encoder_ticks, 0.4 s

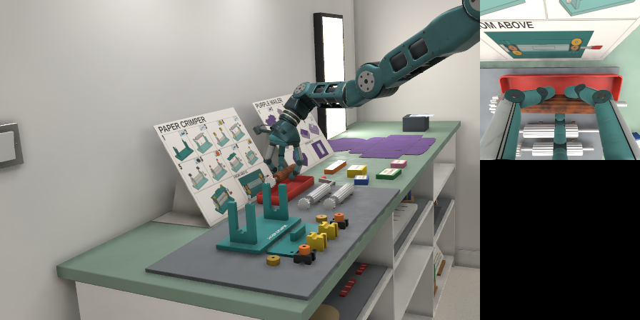R joints 51 56 33 44 -79 89, 523 -411 934, 12 -6 -99, -83 -55 -7, 28, tips 0 -19 150, 15 9 150, -26 15 153. Torso joints 731. Base. Camera 560 1089 1277, 6 -98 -19, -100 -4 -7
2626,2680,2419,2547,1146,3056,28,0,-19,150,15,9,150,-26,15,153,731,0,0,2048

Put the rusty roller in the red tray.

2626,2675,2446,2544,1131,3071,13,0,-14,148,6,4,145,-6,4,145,688,0,0,2048
